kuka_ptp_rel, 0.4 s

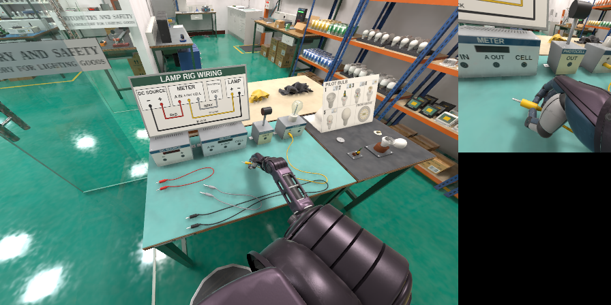R joints -9 29 21 97 34 -49 44, 451 -403 834, 42 37 -83, 67 -74 0, 1, tips 15 28 90, 16 48 91, 6 36 58, -8 34 52, -17 33 47. Torso joints 720. Base. Camera 115 -48 1441, 56 -39 -74, -57 -82 0

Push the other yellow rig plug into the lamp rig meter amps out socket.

PTP_REL {A1 -0.12, A2 1.17, A3 1.27, A4 3.95, A5 0.10, A6 -4.13, A7 1.99}
GRIP(0.0)
SET_thumb({thumb_x 0.4, thumb_y -1.0, thumb_z 0.8})
SET_index({index_x -0.1, index_y 0.6, index_z 0.8})
SET_middle({middle_x 0.0, middle_y 0.0, middle_z -3.0})
SET_ring({ring_x 0.1, ring_y -0.1, ring_z -2.4})
SET_little({little_x -0.5, little_y 0.0, little_z -1.3})
